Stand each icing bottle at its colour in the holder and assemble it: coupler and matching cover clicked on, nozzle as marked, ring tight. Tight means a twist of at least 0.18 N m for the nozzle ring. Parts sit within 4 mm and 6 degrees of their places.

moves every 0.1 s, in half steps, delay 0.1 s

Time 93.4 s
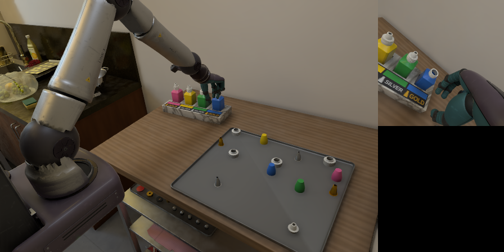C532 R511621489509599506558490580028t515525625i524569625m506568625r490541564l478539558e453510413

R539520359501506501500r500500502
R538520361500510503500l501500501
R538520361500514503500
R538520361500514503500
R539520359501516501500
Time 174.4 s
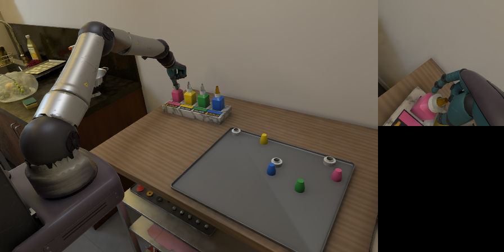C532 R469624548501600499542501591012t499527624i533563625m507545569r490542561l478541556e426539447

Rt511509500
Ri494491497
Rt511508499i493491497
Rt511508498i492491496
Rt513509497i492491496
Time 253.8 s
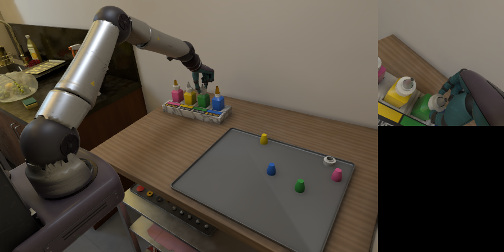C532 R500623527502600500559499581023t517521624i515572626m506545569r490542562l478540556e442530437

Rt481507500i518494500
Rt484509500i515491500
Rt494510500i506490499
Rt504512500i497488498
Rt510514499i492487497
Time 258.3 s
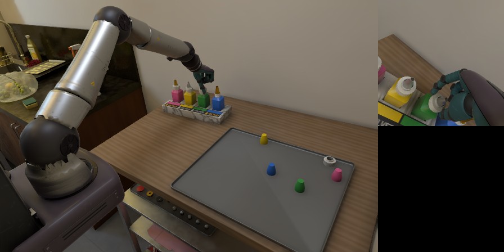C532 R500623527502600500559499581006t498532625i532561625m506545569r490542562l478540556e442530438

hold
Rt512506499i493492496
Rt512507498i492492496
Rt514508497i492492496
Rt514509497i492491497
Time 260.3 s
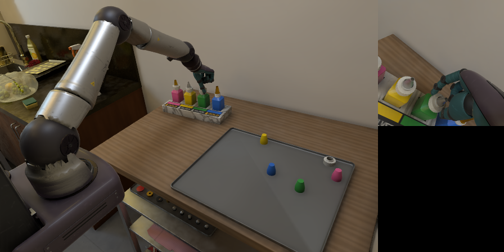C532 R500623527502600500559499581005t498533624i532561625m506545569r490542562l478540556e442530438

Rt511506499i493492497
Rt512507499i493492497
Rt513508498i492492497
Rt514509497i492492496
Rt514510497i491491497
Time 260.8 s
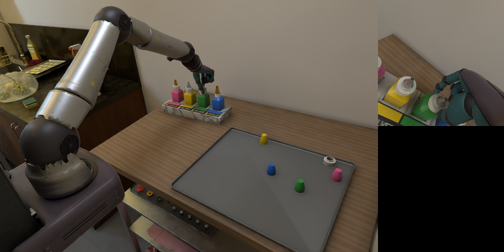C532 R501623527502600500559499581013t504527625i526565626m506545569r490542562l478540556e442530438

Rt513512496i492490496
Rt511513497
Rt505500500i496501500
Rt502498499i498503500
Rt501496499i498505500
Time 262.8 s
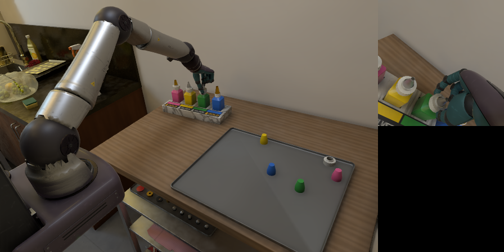C532 R500624527502600500559499581014t506526625i524566626m506545569r490542562l478540556e442530438

Rt511513497i494489497
Rt509514496
Rt503499499i497502500
Rt501496499i498505500
Rt500496500
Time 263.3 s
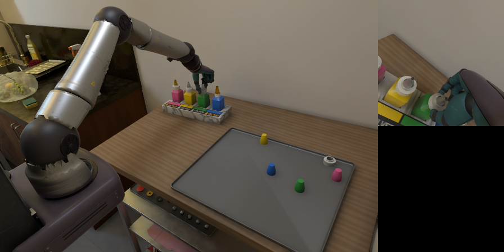C532 R500624527502600500559499581019t517523625i515569626m506545569r490542562l478540556e442530438

Rt494498500i505503500
Rt486502500i513498500
Rt481507500i518493500
Rt483509500i515491500
Rt493510500i506491499
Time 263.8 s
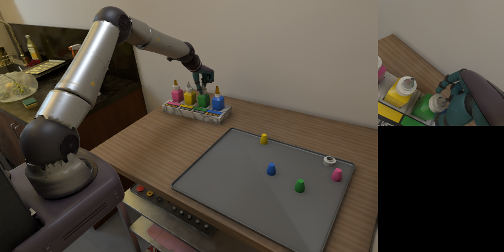C532 R500623527502600500559499581018t500524625i530569626m506545569r490542562l478540556e442530438

Rt504512499i497489498
Rt511514499i493487497
Rt512508500i494491498
Ri494491497
Rt512506500i493492497
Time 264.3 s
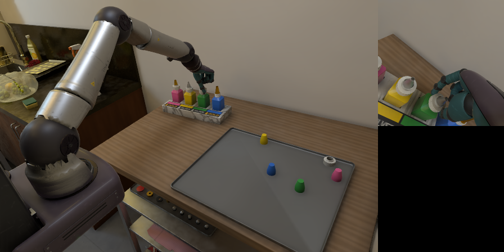C532 R500623527502600500559499581006t499532625i532561626m506545569r490542562l478540556e442530438

Rt512507498i492492496
Rt513508497i491492496
Rt514509497i491491496
Rt514511497i492490497
Rt512512497i493489497
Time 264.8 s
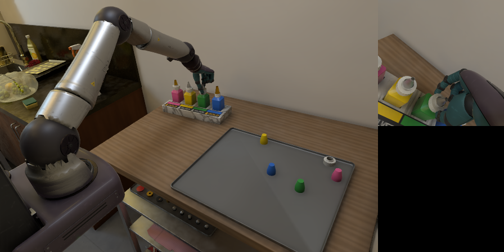C532 R500624527502600500559499581015t508526625i522567625m506545569r490542562l478540556e442530438

Rt510514496
R500498497t504500499i496501500
Rt502497499i498504500
Rt501496500i499505500
Rt497497500i502504500
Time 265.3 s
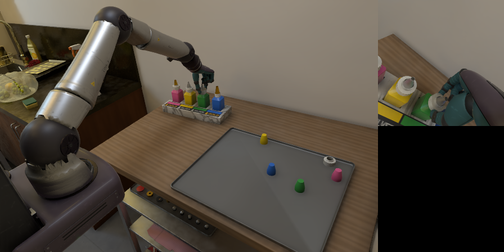C532 R500624527502600500559499581021t516522624i514571626m506545569r490542562l478540556e442530438

Rt489500500i510500500
Rt482505500i517495500
Rt482509500i518491500
Rt490510500i510491499
Rt500511500i500490499
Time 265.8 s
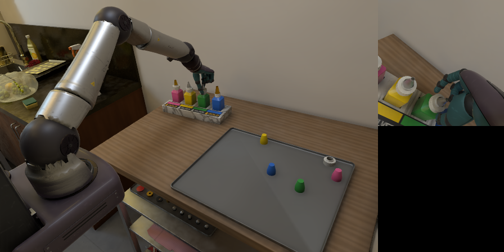C532 R500624527502600500559499581015t497526625i533567626m506545569r490542562l478540556e442530438

Rt508513499i493488497
Rt510513499i492488497
Rt511507500i494491498
Rt512506500i494492497
Rt513506499i493492497
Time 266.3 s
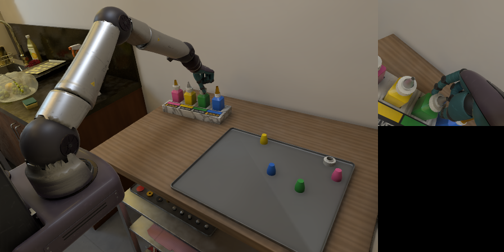C532 R500624527502600500559499581007t499532625i531562626m506545569r490542562l478540556e442530438

Rt513507498i492492496
Rt513508497i491491496
Rt513510497i491491497
Rt513512497i492490497
Rt511513497i494489497
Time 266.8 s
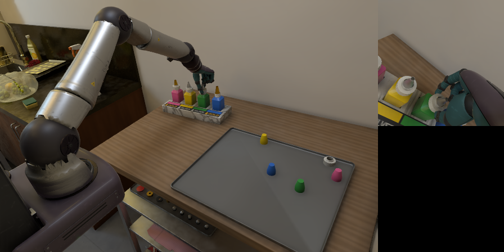C532 R500624527502600500559499581016t509525625i520567626m506545569r490542562l478540556e442530438

Rt509514496
Rt503499499i498503500
Rt501496499i499505500
R500498497t498496500i500505500
Rt492498500i507502500
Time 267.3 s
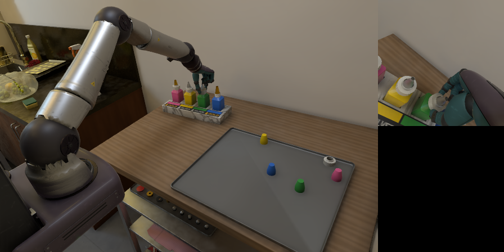C532 R500624527502600500559499581021t517522624i514571626m506545569r490542562l478540556e442530438

Rt484502500i514497500
Rt481508500i518492500
Rt486510500i513491500
Rt496511500i504491499
Rt506512500i496489498
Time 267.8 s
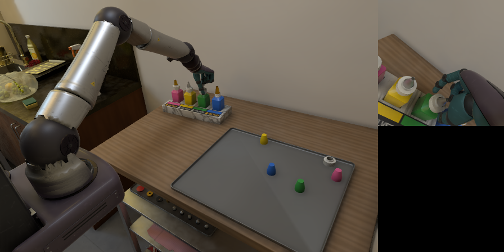C532 R500624527502600500559499581012t496528625i534565626m506545569r490542562l478540556e442530438

Rt510513499i492487497
Rt512508500i494491498
Ri494491497
Rt512506499i493492497
Rt512507498i492492496
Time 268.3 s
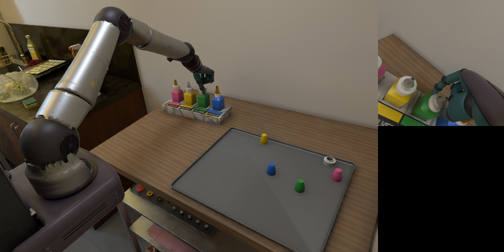C532 R500624527502600500559499581008t500531625i531562626m506545569r490542562l478540556e442530438

Rt513508497i491492496
Rt513510497i491491496
Rt513511497i492490497
Rt512513497i494489497
Rt510514496
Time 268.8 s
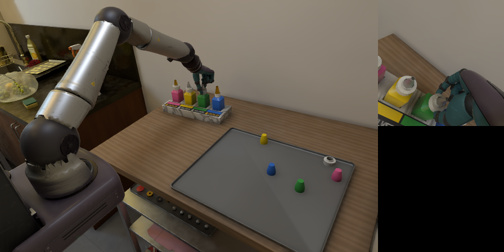C532 R500624527502600500559499581017t512525625i518568626m506545569r490542562l478540556e442530438

Rt504500499i498501500
Rt501496499i498504500
Rt500496500i499505500
R500498497t495497500i503503500
Rt487501500i511500500
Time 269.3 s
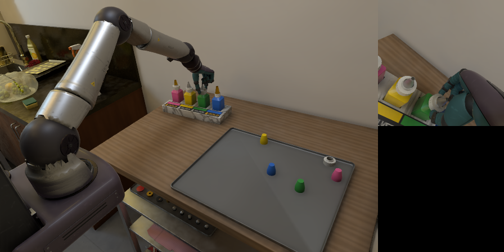C532 R500624527502600500559499581023t517521624i514572626m506545569r490542562l478540556e442530438

Rt481506500i517494500
Rt483509500i517491500
Rt492510500i509491499
Rt503512499i499489498
Rt509514499i492487497
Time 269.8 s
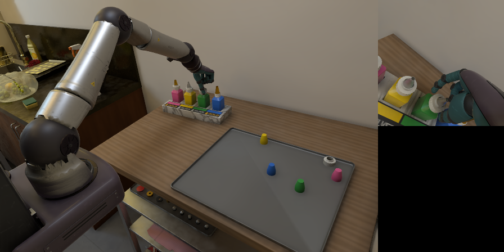C532 R500624527502600500559499581010t496529625i534563625m506545569r490542562l478540556e442530438

Rt512509500
Rt511507500
Rt511506499i493492497
Rt511507499i492492497
Rt512508498i491492496
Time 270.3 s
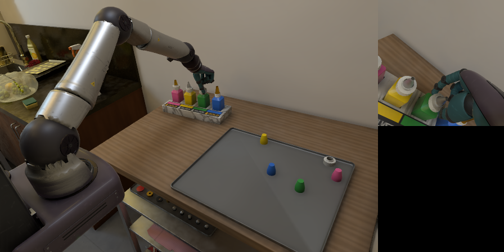C532 R500624527502600500559499581009t501530625i530563626m506545569r490542562l478540556e442530438

Rt513509497i491492496
Rt514511496i492491496
Rt513512496i493490497
Rt511513496
Rt505500500i496501500
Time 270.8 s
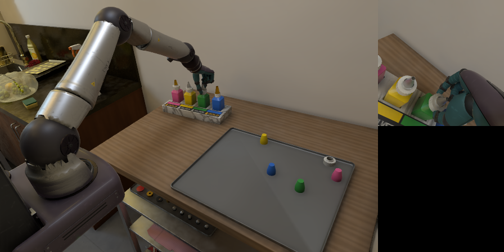C532 R500624527502600500559499581017t513525624i517568625m506545569r490542562l478540556e442530438

Rt502498500i498503500
Rt501496500i498505500
R500498497t498497500i501503500
Rt491499500i509501500
Rt483504500i516496500
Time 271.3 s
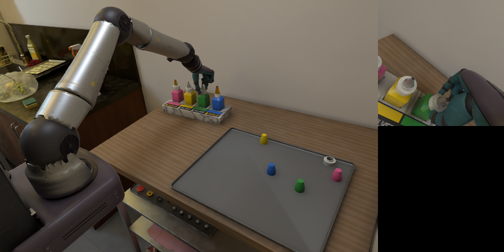C532 R500624527502600500559499581023t515521625i515573626m506545569r490542562l478540556e442530438

Rt481508500i518492500
Rt488510500i511491500
Rt498511500i502490499
Rt507513499i494488497
Rt510513499i492487497
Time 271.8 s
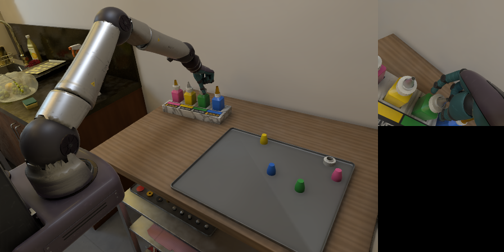C532 R500624527502600500559499581007t496531625i533562625m506545569r490542562l478540556e442530438

Rt512508500i494491498
Rt512506500i494492498
Rt513506499i493492497
Rt513507498i492492496
Rt513508497i491492496
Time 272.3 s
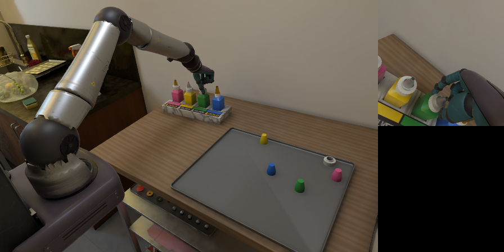C532 R500624527502600500559499581010t502529625i529563626m506545569r490542562l478540556e442530438

Rt513510497i491491496
Rt513512497i492490497
Ri494489497
Rt509514496
Rt503499499i497502500
